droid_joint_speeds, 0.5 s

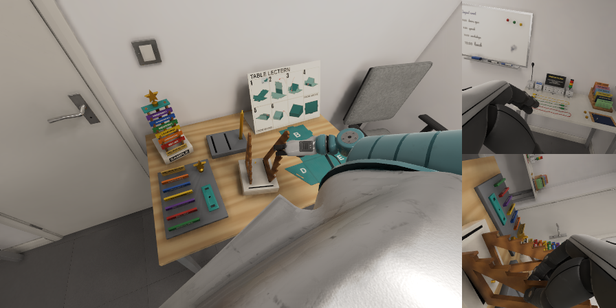R joints -39 29 44 107 104 -56 -111, 286 -475 964, 61 -12 -78, 51 81 27, 3, tips 15 37 124, 21 55 125, 4 55 125. L joints 26 119 -5 138 -118 89 -22, 381 484 1345, 75 14 -64, 15 -99 -4, 96, tips 15 12 123, 21 -106 124, 4 -106 125. Torso joints 427. Base. Head -42 51. Camera 90 -51 1478, 47 -42 -77, -67 -75 0

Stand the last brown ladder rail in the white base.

[-0.06, 0.29, -0.26, 0.39, -0.88, 0.24, 0.94, 1.00, 0.000, 0.000, 0.000, 0.000, 0.000, 0.000, 0.000, 0.000, 0.000, 0.00, 0.00, 0.00, 0.00, 0.00, 0.00, 0.00, 0.00, 0.000, 0.000, 0.000, 0.000, 0.000, 0.000, 0.000, 0.000, 0.000, 0.000, 0.000, 0.000, 0.000, 0.00, 0.00]
